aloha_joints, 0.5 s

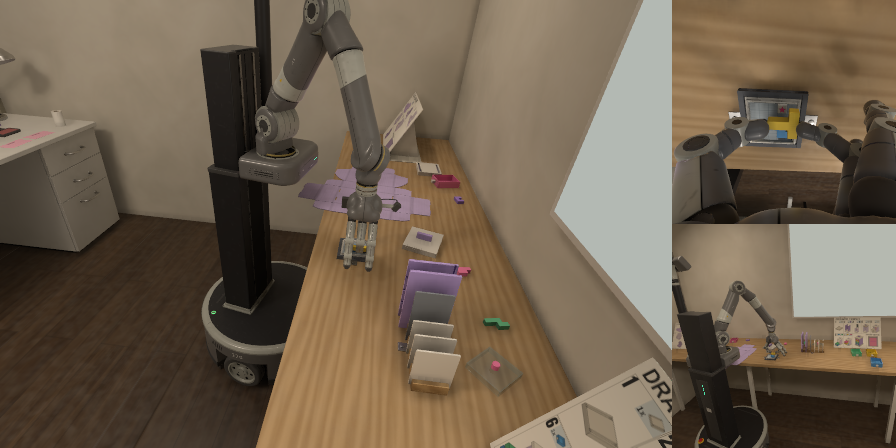R joints 20 26 -13 124 1 37 29, 432 -226 42, 0 0 -100, 19 -98 0, 33, tips 0 -31 158, 30 109 169, 0 25 160, -30 108 169. Torso joints 696. Base. Camera 596 -1126 655, -22 83 -52, 95 30 6
[0.351, 0.449, -0.222, 2.161, 0.020, 0.641, 0.510, 0.21, 0.000, -0.031, 0.158, 0.030, 0.109, 0.169, 0.000, 0.025, 0.160, -0.030, 0.108, 0.169, 0.696, 0.000, 0.000, 0.000]

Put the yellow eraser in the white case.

[0.354, 0.463, -0.217, 2.163, 0.032, 0.623, 0.511, 0.12, 0.000, -0.028, 0.157, 0.030, 0.108, 0.169, 0.000, 0.022, 0.159, -0.030, 0.109, 0.169, 0.696, 0.000, 0.000, 0.000]
